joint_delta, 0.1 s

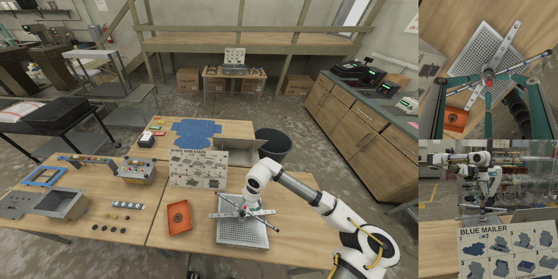R joints 123 46 -100 103 -71 95 46, 490 -147 206, 0 0 -100, -98 -18 0, 49, tips 0 -31 199, 27 15 199, -27 15 199. Torso joints 253. Base. Camera 170 3 982, 72 9 -68, 13 -99 0

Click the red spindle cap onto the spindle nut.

R514497509490514519498501t500500500i500500500m499500500 B500500500
